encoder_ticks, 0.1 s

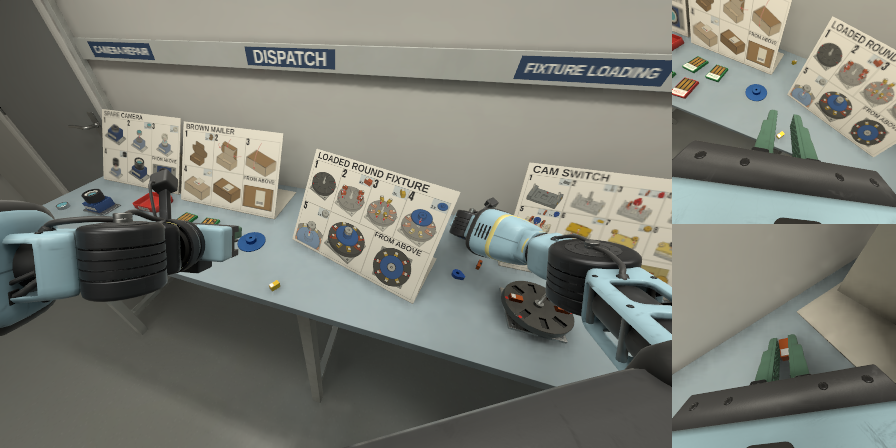R joints 79 39 -95 39 27 -49 -84, 648 -614 24, 47 -69 -55, -83 -56 0, 13. L joints 118 42 -107 129 37 -64 -93, 502 106 265, 79 -25 -56, -30 -95 0, 20. Torso joints 499. Base. Head -12 40. Camera 122 -18 573, 75 -16 -64, -21 -98 0
2951,2495,967,2496,2353,1496,1098,13,3388,2528,830,3515,2474,1317,992,20,499,0,0,2048,1911,2502

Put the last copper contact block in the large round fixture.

2972,2530,971,2560,2353,1465,1087,0,3388,2529,830,3516,2474,1317,992,20,499,0,0,2048,1912,2502
